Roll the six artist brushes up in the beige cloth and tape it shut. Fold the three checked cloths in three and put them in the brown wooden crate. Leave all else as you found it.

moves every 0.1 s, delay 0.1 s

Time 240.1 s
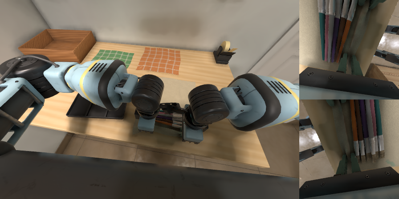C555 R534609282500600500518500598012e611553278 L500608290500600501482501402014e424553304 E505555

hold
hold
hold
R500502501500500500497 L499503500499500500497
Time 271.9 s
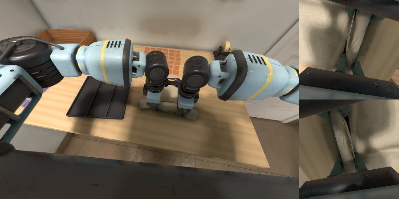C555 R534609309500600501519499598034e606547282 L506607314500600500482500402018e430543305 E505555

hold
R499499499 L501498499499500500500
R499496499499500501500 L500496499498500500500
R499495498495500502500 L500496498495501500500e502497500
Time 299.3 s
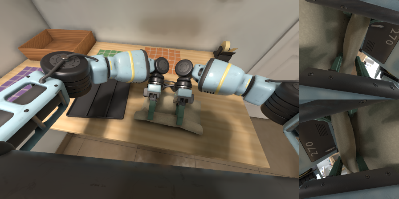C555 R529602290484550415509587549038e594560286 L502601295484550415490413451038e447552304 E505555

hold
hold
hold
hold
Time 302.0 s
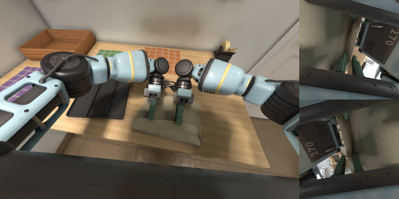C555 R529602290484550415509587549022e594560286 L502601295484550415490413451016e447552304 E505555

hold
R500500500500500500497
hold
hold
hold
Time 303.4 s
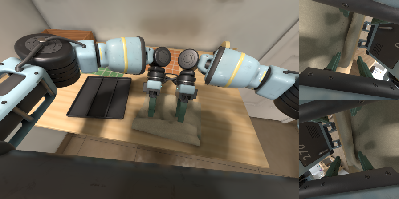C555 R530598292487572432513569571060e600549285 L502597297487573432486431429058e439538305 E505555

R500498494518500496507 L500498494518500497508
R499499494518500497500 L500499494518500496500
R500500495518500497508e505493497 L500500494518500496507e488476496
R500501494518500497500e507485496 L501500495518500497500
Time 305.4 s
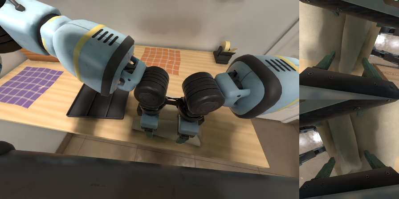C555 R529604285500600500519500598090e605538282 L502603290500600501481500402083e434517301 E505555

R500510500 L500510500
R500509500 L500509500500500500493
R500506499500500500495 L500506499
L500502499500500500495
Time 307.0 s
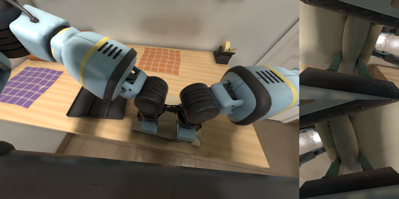C555 R529608282500600500519500598047e604541283 L502608288500600500481500402042e435519302 E505555

R500501499 L500501500
R500502500500500500493 L500502501500500500493
R500502501
R500501502500500500496 L500501502500500500496
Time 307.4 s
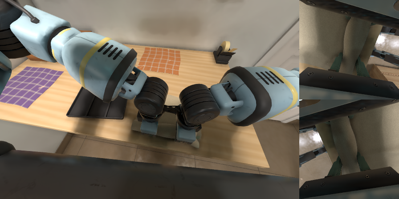C555 R529609282500600500519500598039e604541283 L502608288500600500481500402035e435519302 E505555

R501500503 L500500503
R501500503500500500495 L500500503500500500495
R501500503
R500500502500500500496 L501500502500500500496
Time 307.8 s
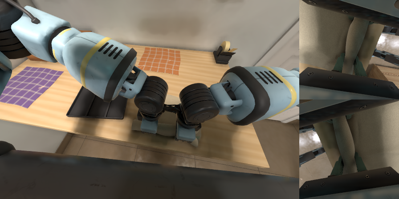C555 R529609283500600500519500598031e605541283 L502608289500600500481500402027e434519302 E505555

R500500502 L501500503
R500500502
hold
L500500501
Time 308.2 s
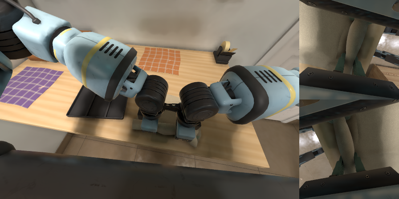C555 R529609284500600500519500598027e605541283 L502608289500600500481500402023e434520302 E505555

R500500500500500500494 L500500501500500500494
hold
R500500500500499500493 L500501500500500500493
hold
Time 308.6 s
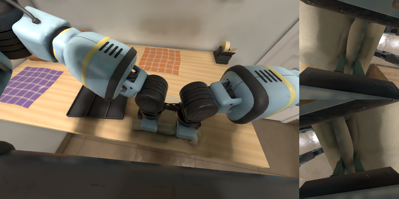C555 R529609284500600500519500598023e605541283 L502608289500600500481500402020e434520302 E505555

R500502499500500500500
R500502499
R500502499500500500494 L501501500500500500493
L501501500500500500504
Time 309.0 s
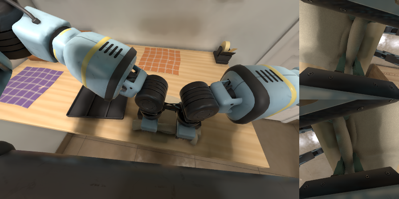C555 R529608284500600501519499598022e605541283 L502608289500600500481500402020e434520302 E505555

R500501499499499500500
hold
hold
hold
hold
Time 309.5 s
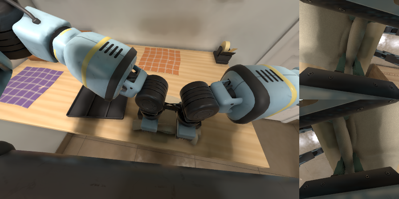C555 R529608284500600500519500598022e605541283 L502608289500600500481500402020e434520302 E505555

hold
hold
hold
hold
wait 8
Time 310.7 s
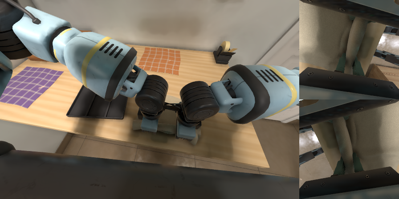C555 R529608284500600500519500598022e605541283 L502608289500600500481500402020e434520302 E505555

hold
hold
R499502499
hold
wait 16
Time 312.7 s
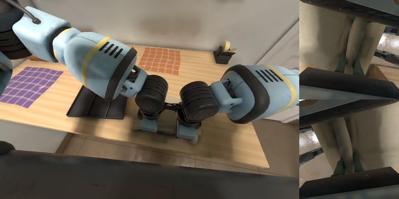C555 R529608284500600500519500598022e605541283 L502608289500600500481500402020e434520302 E505555

hold
hold
hold
hold
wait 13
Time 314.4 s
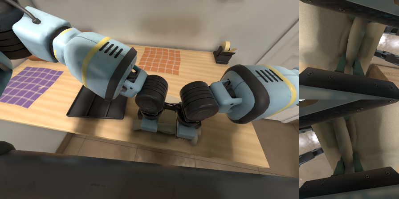C555 R529608284500600500519500598022e605541283 L502608289500600500481500402020e434520302 E505555

hold
R499500500494499502506 L501499501494499501506
R499499501488499503500 L501497502488499502500e496508502
R499498502485499503500 L501496504485499502500
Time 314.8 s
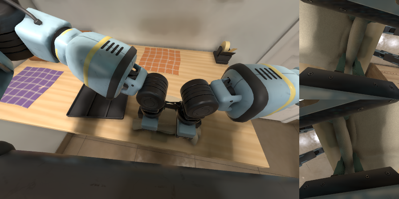C555 R529608285498600492519508598022e606542282 L502608290498600492482492402020e434521303 E505555

R499497502486499503500e499502500 L501495504486500502500
R499496502486499503500 L502496503486500502500
R500496501486499503500 L502496503486500502500
R500496501486500503500 L502496503486499502500
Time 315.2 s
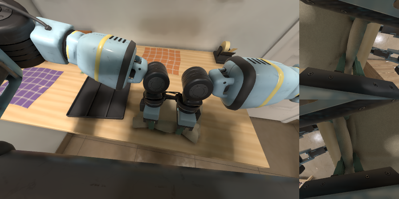C555 R529607286495596472518529594022e606544282 L503606291494596471482470406020e433528304 E505555

R499496502486500503500 L501495503487499502500
R499495502486499503500 L501495503486500502500
R499495502486499503500 L501496503486500502500e508513502
R500495501486499503500e494507503 L501496503486499502500e508511501
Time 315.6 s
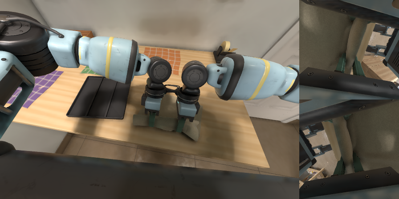C555 R529604287491588453517548586022e605547283 L503604291491587452484451414020e435533305 E505555

R500495501486499503500e493506503 L501495503486499502500
R500495502486499503500e492507503 L501494504486500502500
R500496501485499503500e491510504 L501496503486500503500
R500495502486499503500 L501495503487500503500
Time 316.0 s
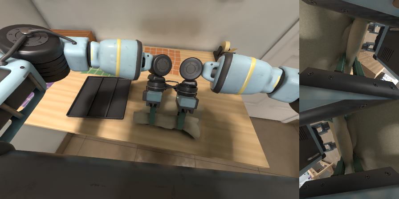C555 R530603288488576436514565575022e602550284 L503602293488575435486434426020e439539305 E505555

R500495502486500503500 L501496503487499502500
R500494502486500503500 L501495503486499502500
R500494502485499503500 L501495503486500503500
R500495502486499503500 L501496503486500503500
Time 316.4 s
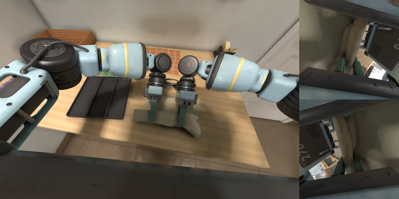C555 R530601289485560422511580559022e598554285 L503600294485560422489420441020e445546305 E505555

R500495502487499503500 L501496503487500502500
R499496501492500502500 L500498502492500501500
R499498500497500501500 L500499501
hold
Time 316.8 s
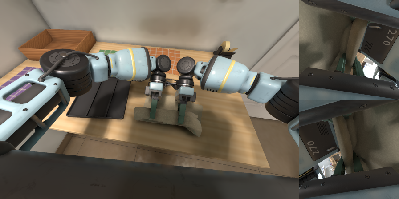C555 R530599290484550415510586549022e595557286 L503598295484550415490413451020e448550304 E505555

hold
hold
L501500500500499501522
hold
R500500500500499500506
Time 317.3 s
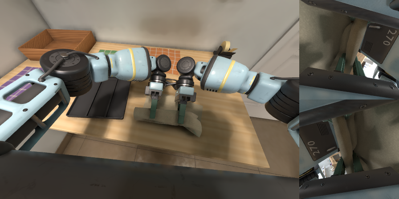C555 R530599289484550415509587549019e595557286 L504598295484550415491413451036e448550304 E505555

R500500500500500500506 L500501500502500500506
R500500500500500500506 L500501500508500499500e494487502
L500501501514500497507
L501501502517499496500
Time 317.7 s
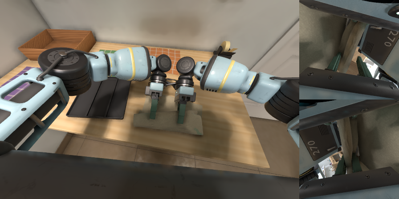C555 R530599289484550415509587549017e595557286 L504599295485556419490417444054e446546305 E505555

L502501502517499496506
L503501502517498495500
L503501501516498494503e483479500
L503501501516498494500
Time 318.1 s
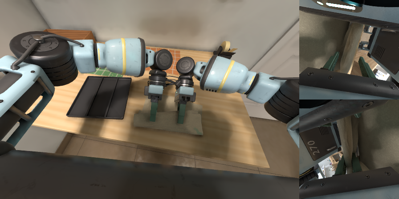C555 R530599289484550415509587549017e595557286 L505600295491576435486435425064e439538305 E505555

L503501502517498495500
L503500502517498494500
L503500502517498494500
L503501502516498494500
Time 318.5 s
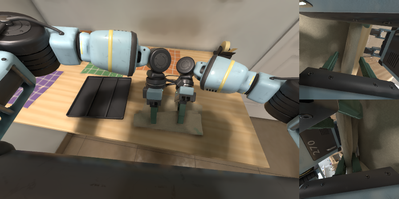C555 R530599289484550415509587549017e595557286 L506600296500590456484457411064e432530304 E505555

L503501501516499494500e489481496
L502500502516499494500
L503499502517499494500
L503500502517500494500
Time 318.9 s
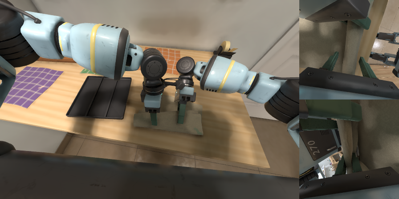C555 R530599289484550415509587549017e595557286 L507600297509598480483481403064e428522303 E505555

L503500501516500494500
L503500502516500494500e499482495
L503501502516500493500
L503501501516500493500
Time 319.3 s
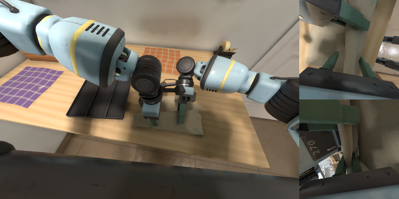C555 R530599289484550415509587549017e595557286 L508600297517599501482504402064e428517301 E505555

L503501501516501494497
L503500502517501494500
L503500502517501494500e507496499
L502500502517501495500
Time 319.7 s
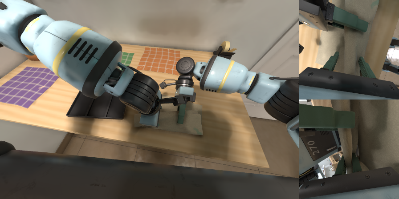C555 R530600289484550415509587549017e595557286 L509601298528592528483533407061e429513300 E505555

L502500503517500496497
L501500503517500497500
L501500503517500497500
L501500503517500497500
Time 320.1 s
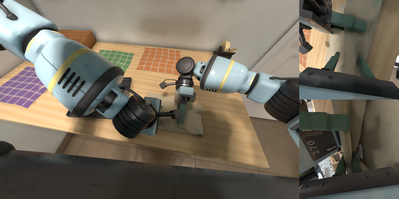C555 R530599289484550415509587549017e595557286 L510600299533580549485556419057e434516301 E505555

L501501503516500497500e519510503
L501500502510500498500
L500500501504500500497
hold
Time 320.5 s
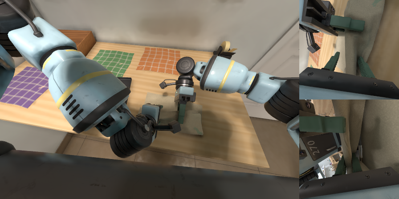C555 R530600289484550415509587549017e595557286 L510600300536569563487571430058e439518302 E505555

L500501500
hold
hold
hold
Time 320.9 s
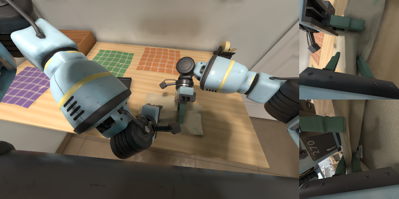C555 R530600289484550415509587549017e595557286 L510600300536569563487571431055e439518302 E505555

hold
L500500500500500500496
hold
L500500500500500500496
hold
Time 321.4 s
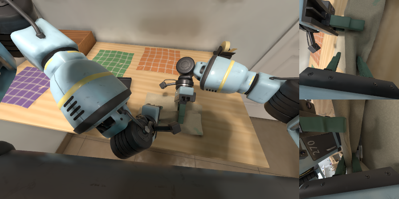C555 R530600289484550415509587549017e595557286 L510600300536569563487571431047e439518302 E505555

L500500500500500500496
hold
L500500500500500500496
hold
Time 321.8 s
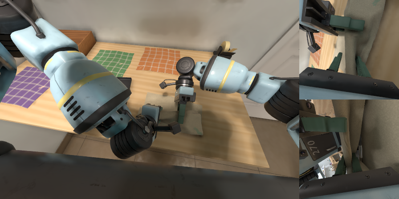C555 R530600289484550415509587549017e595557286 L510600300536569563487571431039e439518302 E505555

L500500500500500500496
hold
L500500500500500500496
hold
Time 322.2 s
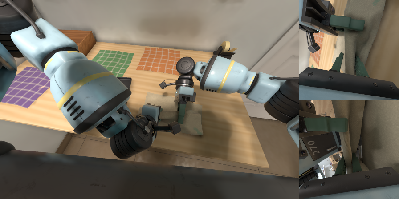C555 R530599289484550415509587549017e595557286 L510600300536569563487571431031e439518302 E505555

L500500500500500500496
hold
L500500500500500500496
hold
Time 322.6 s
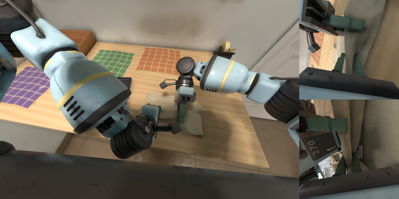C555 R530600289484550415509587549017e595557286 L510600300536569563487571431024e439518302 E505555

R500500500500500500506 L500500500500500500496
hold
L500500500500500500496
hold
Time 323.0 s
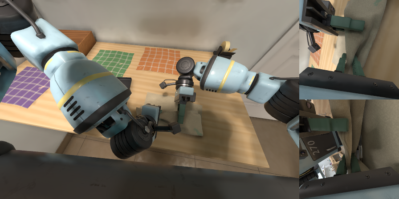C555 R530600289484550415509587549013e595557286 L510600300536569563487571431017e439518302 E505555

L500500500500500500496
hold
L500500500500500500496
hold
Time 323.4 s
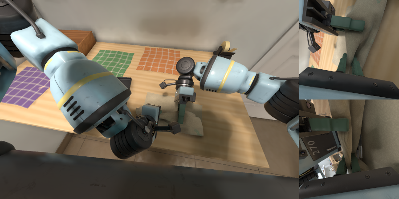C555 R530600289484550415509587549013e595557286 L510600300536569563487571431016e439518302 E505555

hold
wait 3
L500501500
R500501500 L500503499
R501502500500500500515 L499505498
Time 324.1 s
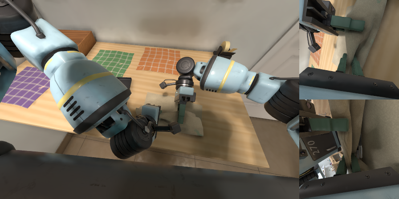C555 R530600289484550415509587549013e595558286 L510600300536568563487571431016e440519302 E505555

R501502501 L499506498
R501501502500501500514 L500505498
R501498507501500500500 L500503499
R502494512502500500500
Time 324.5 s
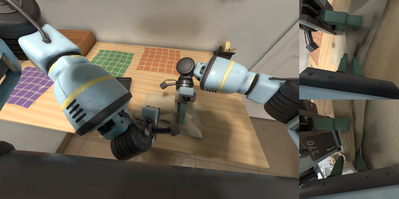C555 R530600290484550415509587549035e594558286 L510603299536569563487571431014e440521303 E505555

R502492516505500499500
R503492518508500498500
R505492520510500498500
R506494521511500498497 L500500500500501500512
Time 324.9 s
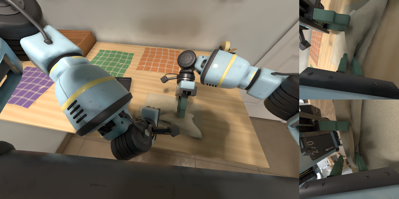C555 R531597296485556419511583555035e593555287 L510603299536569563487571431014e440521303 E505555

R504497519509500498497 L500499499
R501501516506500499496e495490503 L499498497499500500518
R501502514505500499500e494494503 L498498493497500500500
R501502514505500499500e494497503 L498498489495500501516
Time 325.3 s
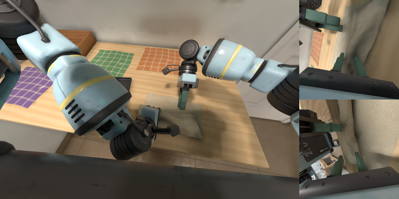C555 R533596304486566426512575565035e592550288 L510601299537568563487571431034e440520302 E505555

R500502514504500499500e493497503 L499494490493499503500
R500502514504500499496 L498492491490499504510
R501501514505500499500 L501492495488498505500
R501502514505500499496 L503494499486497506510
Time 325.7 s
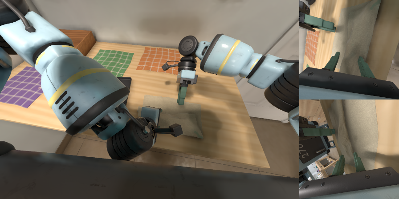C555 R533596311487572432514570571027e588548290 L509598294532577555485561422059e437514301 E505555

R501503514505500500500 L505496500486498507500e499485495
R500503514505500500496 L505496501486498507509e501487495
R500502514505500499500 L505497500486498507500e502492497
R500502512504500499496 L505498500486498507509e502497499
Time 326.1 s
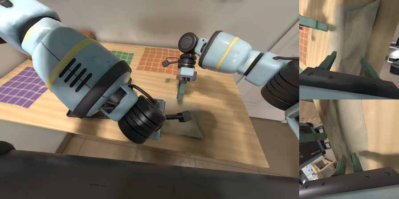C555 R533598317488577437514564575019e585547291 L511597295522590538483542411078e437509299 E505555

R500501509505500499500 L505499501487498507500e504499500
R499503504505500499496 L504500501487499507509
R499502501505500499500 L504501500486499507500
R498502500504500499497 L504502500486499508509
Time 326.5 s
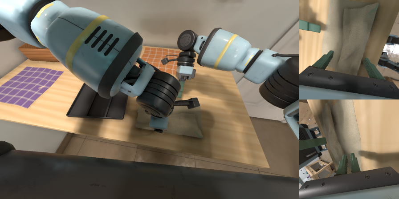C555 R533599320489581443515558580011e585546291 L513597295511597520482521404096e439511300 E505555

R498502501504500499500 L504504500487499508500
R498502501504500499497 L504504500488500507500
R499501500503500500500 L503502500492500504500
hold
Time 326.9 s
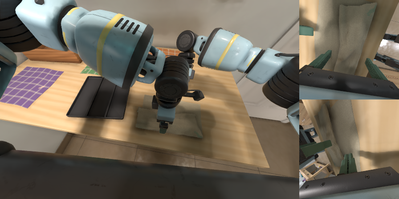C555 R532599321491585447516553583000e587545290 L515598295500600501481501402105e443517301 E505555

hold
hold
R497504499 L503505498
R493507497 L506509497
